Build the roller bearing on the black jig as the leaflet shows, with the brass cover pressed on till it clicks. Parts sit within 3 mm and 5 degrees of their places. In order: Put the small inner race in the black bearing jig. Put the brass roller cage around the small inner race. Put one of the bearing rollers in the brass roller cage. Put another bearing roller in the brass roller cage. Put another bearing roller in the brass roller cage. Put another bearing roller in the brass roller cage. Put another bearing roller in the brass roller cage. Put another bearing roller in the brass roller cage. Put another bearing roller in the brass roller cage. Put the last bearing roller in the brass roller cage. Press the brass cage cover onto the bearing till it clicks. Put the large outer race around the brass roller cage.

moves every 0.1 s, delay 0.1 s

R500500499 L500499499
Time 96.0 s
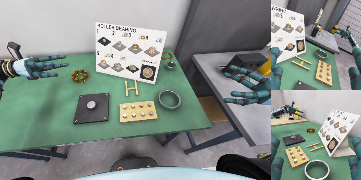C553 R583571312410507543543499590111t519434631i519566631m481566631r481434631e601601227 L422571336597507523524460412112t519566631i519434631m481434631r481566631e386587252

B503505500
B510516500
B518529500
B523537500
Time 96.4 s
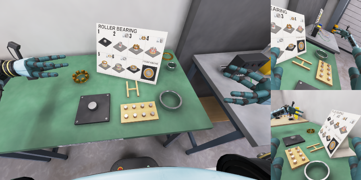C553 R582572313410506543543500590111t519434631i519566631m481566631r481434631e600601228 L421570337597508524525460412112t519566631i519434631m481434631r481566631e385587252

B523538501
B518530501
L504498497 B509515500
hold
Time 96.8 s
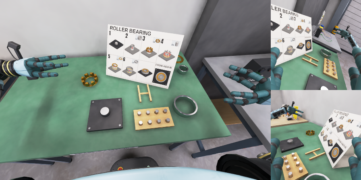C553 R583571312410508543543499590111t519434631i519566631m481566631r481434631e604601226 L423572336597506523524459412112t519566631i519434631m481434631r481566631e389587250

hold
R504500498
hold
hold
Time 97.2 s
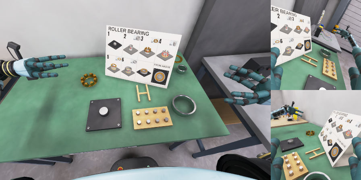C553 R582571312410507543543500590111t519434631i519566631m481566631r481434631e600601228 L422571336597507523524460412112t519566631i519434631m481434631r481566631e385587252

hold
hold
hold
hold
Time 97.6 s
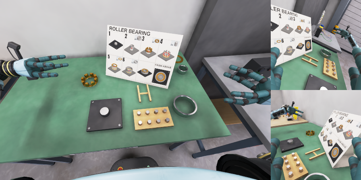C553 R583571312410507543543499590111t519434631i519566631m481566631r481434631e601601227 L422571336597507523524460412112t519566631i519434631m481434631r481566631e386587252

hold
hold
hold
hold
R500503505499501498500t500511500i500490500m500490500r500510500
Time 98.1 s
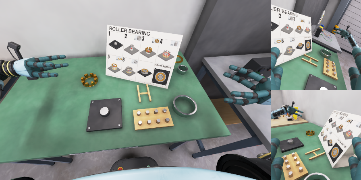C553 R583571312410507543543500590111t519434631i519566631m481566631r481434631e601601227 L422571336597507523524460412112t519566631i519434631m481434631r481566631e386587252

R500507514497502496500t500512500i500488500m500488500r500512500
R499514529493505491500t500511500i500489500m500489500r500511500
R499520542490507488500t500510499i500490499m500490499r500510499
R498524552487509485500t500504501i500494501m500494501r500506501
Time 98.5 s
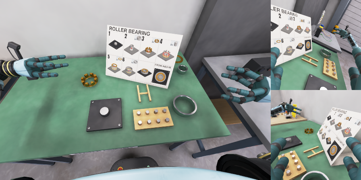C553 R583573316411512544544500590093t519446631i519555632m481555632r481445632e603599229 L422571336597507523524460412112t519566631i519434631m481434631r481566631e386587252

R498526556486510483500t500519500i500472500m500472500r500528500
R498527557486511482500t500505500i500493500m500493500r500507500
R499527557486511481500t500519498i500472496m500472496r500528496e529462533
R498526557487511482500t500493500i500510499m500510499r500490499e528457537
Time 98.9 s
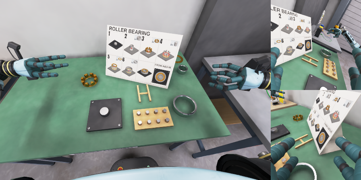C553 R582583336420536548554506584061t519460632i519537632m481537632r481463632e613589240 L422571336597507523524460412112t519566631i519434631m481434631r481566631e386587251

R498527558487510482500t500491499
R498528558487510483500t500488500
R501528558488511483500e507463553
R503529559488511483500e489489560
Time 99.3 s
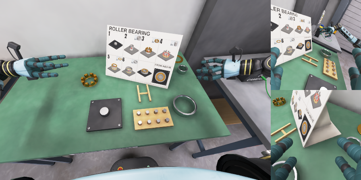C553 R580592355433557548562508578075t519453631i519545632m481545632r481455632e620574255 L422571336597507524524460412112t519566631i519434631m481434631r481566631e386587251

R503529562488511482500e473506568
R499529564487511482500e461511573
R496528564487511481500
R494527556488510482500
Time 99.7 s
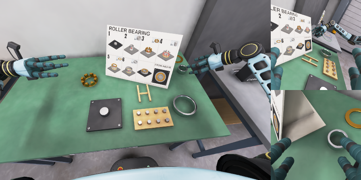C553 R582602372447572545570507571078t519453631i519547631m481547631r481453631e614576271 L422571336597507524524460412112t519566631i519434631m481434631r481566631e386587251

R494526546489509483500
R496524531491508485500
R497522519493506488500
R499517509496504492500
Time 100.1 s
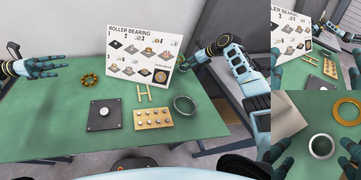C553 R581612388467587538578502563078t519453631i519547631m481547631r481453631e598574292 L422571336597507524524460412112t519566631i519434631m481434631r481566631e386587251

hold
hold
hold
hold
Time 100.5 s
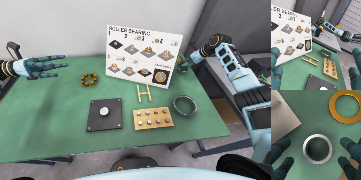C553 R581616390472589536579500561078t519453631i519547631m481547631r481453631e596574293 L422571336597507523524460412112t519566631i519434631m481434631r481566631e386587251

hold
hold
R500499498
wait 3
R500506500
R500514502
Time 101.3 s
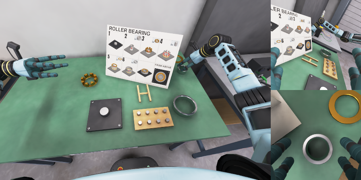C553 R581616390472589536580500561078t519453631i519547631m481547631r481453631e596574293 L422571336597507523524460412112t519566631i519434631m481434631r481566631e386587251

R500523503
R500528502
R500526501
R500520499
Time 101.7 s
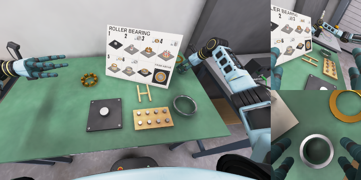C553 R581622391472589536579500561078t519453631i519547631m481547631r481453631e594576294 L422571336597507523524460412112t519566631i519434631m481434631r481566631e386587251

R500511499
hold
hold
hold
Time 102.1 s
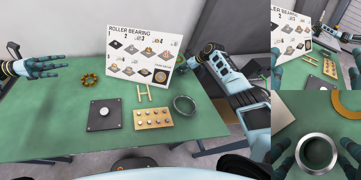C553 R581627391472589536579500561078t519453631i519547631m481547631r481453631e593577294 L422571336597507523524460412112t519566631i519434631m481434631r481566631e386587251

hold
Rt500511500i500489500m500489500r500511500
R500500498
Rt500511500i500489500m500489500r500511500
Rt500502500i500499500m500499500r500501500
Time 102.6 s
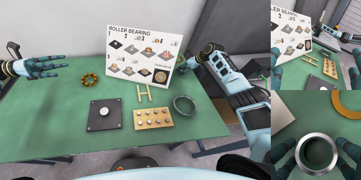C553 R581627391473589536580500561058t519463631i519537632m481538632r481463632e593577294 L422571336597507523524460412112t519566631i519434631m481434631r481566631e386587251

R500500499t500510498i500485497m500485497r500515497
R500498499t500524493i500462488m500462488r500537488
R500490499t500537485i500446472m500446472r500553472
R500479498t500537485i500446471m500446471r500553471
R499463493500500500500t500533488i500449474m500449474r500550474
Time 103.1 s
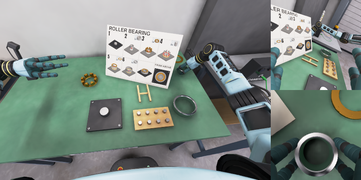C553 R581626391473589536580500561048t519469630i519534631m481534631r481467631e593577294 L422571336597507523524460412112t519566631i519434631m481434631r481566631e386587251

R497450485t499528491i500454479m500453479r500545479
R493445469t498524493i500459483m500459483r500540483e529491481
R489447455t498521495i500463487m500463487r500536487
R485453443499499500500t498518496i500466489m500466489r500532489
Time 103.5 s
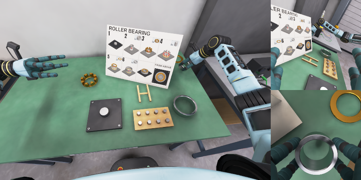C553 R580614387473589536580500560047t520469630i519533631m481533631r481468631e598575291 L422571336597507523524460412112t519566631i519434631m481434631r481566631e386587250

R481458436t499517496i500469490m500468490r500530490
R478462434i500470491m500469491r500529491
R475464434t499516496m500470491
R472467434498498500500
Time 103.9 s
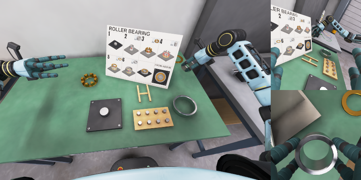C553 R574599367473589537580499561048t520469630i519533631m481534631r481468631e613572276 L422571336597507523524460412112t519566631i519434631m481434631r481566631e386587251

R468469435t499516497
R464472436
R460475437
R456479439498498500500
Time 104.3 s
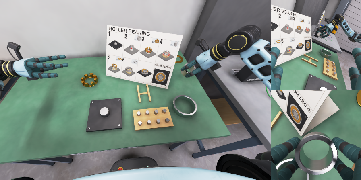C553 R564590347473590536579499561048t520468630i519533631m481533631r481467631e619565267 L422571336597507523524460412112t519566631i519434631m481434631r481566631e386587251

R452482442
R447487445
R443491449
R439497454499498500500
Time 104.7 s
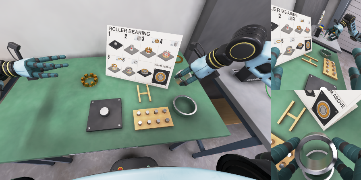C553 R550585331473590535578499562048t520468630i519533631m481533631r481467631e620564267 L422571336597507523524460412112t519566631i519434631m481434631r481566631e386587251

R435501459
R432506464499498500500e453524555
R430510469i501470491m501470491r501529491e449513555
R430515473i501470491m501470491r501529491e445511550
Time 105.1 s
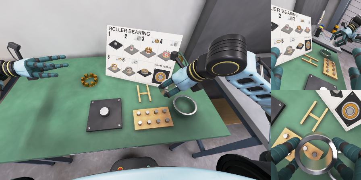C553 R531585318474590533577499563048t520468630i519533631m481533631r481467631e609573281 L422571336597507523524460412112t519566631i519434631m481434631r481566631e386587251

R430518477500498500500i501470491m501470491r501529491e439510545
R430522482i501471491m501470491r501529491
R430525486i501471491m501470491r501529491
R431527490499499501500i501470491m501470491r501529491
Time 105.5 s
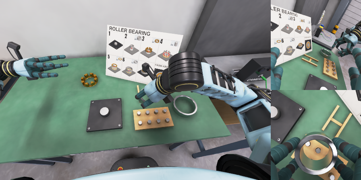C553 R508591311474591533577499564048t520468630i519533631m481533631r481467631e590576297 L422571336597507523524460412112t519566631i519434631m481434631r481566631e386587251

R431529493499499501500i502470491m502470491r502529491
R432531496i502470491m502470491r502529491
R433533498500499501500i502470491m502470491r502529491
R435534501500499501500i502470491m502470491r502529491e447508500
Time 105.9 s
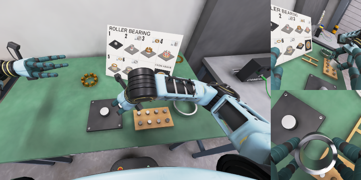C553 R486601309474591531576499565048t520468630i519533631m481533631r481467631e569581302 L422571336597507523524460412112t519566631i519434631m481434631r481566631e386587251

R439533502i502470491m502470491r502530491e450510495
R450527503500499501500i502470491m502470491r502529491e460509493
R464520503i502470491m502470491r502529491
R480511502i502470491m502470491r502530491
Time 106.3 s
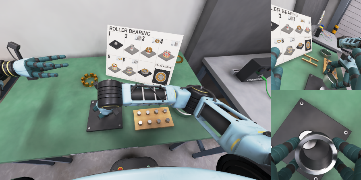C553 R464612310474592531576499565048t520468630i519533631m481533631r481467631e550584301 L422571336597507523524460412112t519566631i519434631m481434631r481566631e387587251

Ri502470491m502469491r502530491
Rt498517497i502470491m502469491r502530491
Ri502470491m502469491r502530491
R501499499i502470491m502470491r502530491
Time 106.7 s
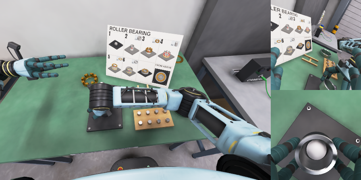C553 R461615310474591531575500566048t520468630i519533631m481533631r481467631e549585301 L422571336597507523524460412112t519566631i519434631m481434631r481566631e386587251

Ri502471491m502470491r502529491
R501500499498500498500i502471491m502470491r502529491
R500501500493500494500i502471491m502470491r502529491
R500502501488500490500i502471491m502470491r502529491
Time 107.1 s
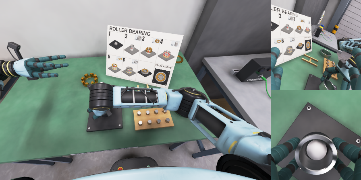C553 R461615310475593529575500566048t519468630i519533631m481533631r481467631e548585300 L422571336597507523524460412112t519566631i519434631m481434631r481566631e386587251

R499503502485500488500i502471491m502470491r502529491
R500505501486499489500t499517496i502471491m502470491r502529491
R500506500491500492500i502471491m502470491r502529491
R501508499495500496500i503471491m503470491r503529491
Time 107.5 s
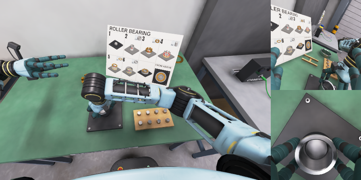C553 R460617311487598514575500566048t519468630i519533631m481533631r481467631e542583300 L422571336597507523524460412112t519566631i519434631m481434631r481566631e387587251

R501512499i503471491m503470491r503529491
R502514499i503471491m503470491r503529491
R501514499i503471491m503470491r503529491
R501509499i503471491m503470491r503529491
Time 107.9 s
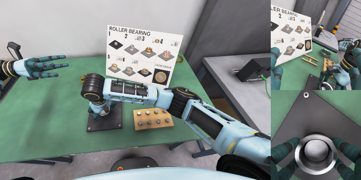C553 R460622311489599512575500566048t519468630i519533631m481533631r481467631e541584299 L422571336597507523524460412112t519566631i519434631m481434631r481566631e386587251

R501504499i503471491m503470491r503529491
Ri503471491m503470491r503529491
Ri503471491m503470491r503529491
Ri503471491m503470491r503529491
Ri503471491m503470491r503529491
R501501499t499512498i502478495m502477495r502522495 Lt500499501i500502501m500502501r500498501
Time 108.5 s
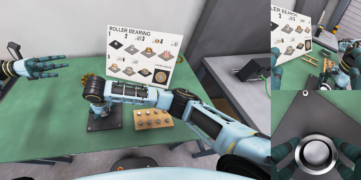C553 R460623311488599513575500566048t519468630i519533631m481533631r481467631e542585299 L422571336597507523524460412112t519566631i519434631m481434631r481566631e387587251

Rt500504500i501492499m501492499r501508499 L501502501499499502500t500499500i500501500m500501500r500499500
R501499499t500499500i500501500m500501500r500499500 L502506504498498505500
R501493499t500497500i500503500m500503500r500497500 L502512510496496510500
R502484499t500495500i500505500m500505500r500495500 L503517515495494515500
R506470501501501500500t499485500i500514500m500514500r500486500e501488507 L503521518493492518500
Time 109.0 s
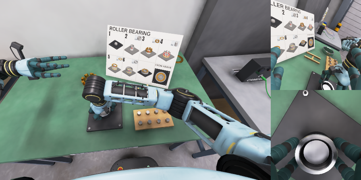C553 R460621311488599513575500566056t520465631i519537631m481537631r481464631e542584299 L423575339595516526530459414112t519565631i519435631m481435631r481565631e386586252

R514461503501502500500t499487500i500512500e506485510 L504523520493491520500
R530460509501505500500t499492500i500508500m500507500r500492500e520486513 L503524520492490521500
R546464515501507501500i500502500e538481517 L503524520492490521500
R559469518502508501500e553476518 L504524520492490521500
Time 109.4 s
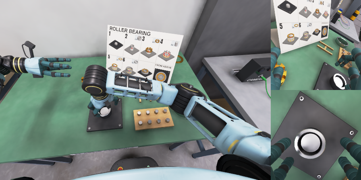C553 R466611312488598514577500564078t519453631i519547631m481548631r481453631e544581302 L423582345588535532545460420112t519565631i519435631m481435631r481565631e385583254

R565471519502508501500e560473515 L504523520492490522500
R567473516502509500500e563470510 L504525522493490522500
R568473514501509500500e564473503 L503528524493490522500
R568473511501509500500e564469498 L503530525493490521500
